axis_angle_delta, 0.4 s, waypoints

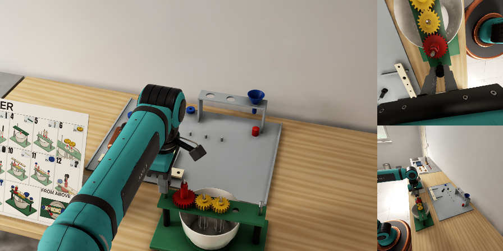R 481 25 1017, 0 0 -100, -99 -10 0, 17. Base. Camera -219 -282 1801, 74 26 -62, 33 -94 0

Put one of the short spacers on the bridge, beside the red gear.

position: -0.1 0.2 -0.1; rotation: -0.88 0.46 -0.12 0.1; gripper: 1.3
base: 0.0 0.0 0.0
